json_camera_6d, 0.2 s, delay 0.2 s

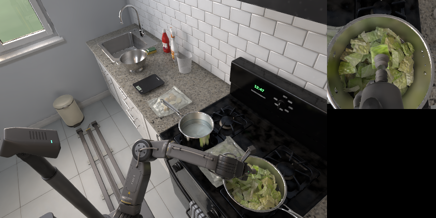R 383 265 891, 76 27 59, 55 20 -81, 0. Base. Camera 1927, -14 -70 -70
{"arm": {"position": [0.383, 0.265, 0.891], "rotation": [0.332, -0.943, -0.001, 0.552, 0.196, -0.810], "gripper": 0.000}, "base": [0.000, 0.000, 0.000]}

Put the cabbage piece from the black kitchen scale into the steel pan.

{"arm": {"position": [0.396, 0.309, 0.917], "rotation": [0.375, -0.927, -0.011, 0.515, 0.218, -0.829], "gripper": 0.000}, "base": [0.000, 0.000, 0.000]}
